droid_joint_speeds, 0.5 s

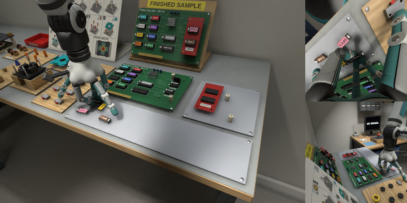R joints -34 47 113 0 20 13, 443 259 14, 0 0 -100, 94 35 0, 14, tips 0 -15 146, 110 -35 132, 8 12 146, -8 12 146, -109 -36 132. Torso joints 806. Camera 269 -257 406, 48 60 -64, 74 -67 -7

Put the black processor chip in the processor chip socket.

[0.05, -0.15, 0.02, 0.00, 0.13, -0.05, 1.00, 0.000, 0.000, 0.000, -0.017, 0.006, 0.012, 0.000, 0.000, 0.000, 0.000, 0.000, 0.000, 0.017, 0.005, 0.013, 0.000]
